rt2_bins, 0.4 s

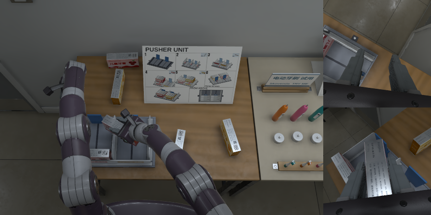R 430 177 1049, 35 68 -64, 89 -46 -1, 39. L 513 394 1048, -16 38 -91, 91 41 1, 45. Base. Camera 21 -25 2254, 38 3 -92, 7 -100 0

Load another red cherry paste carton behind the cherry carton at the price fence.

0 110 165 123 140 123 183 162 128 128 128 128 128 128 132 128 128 128
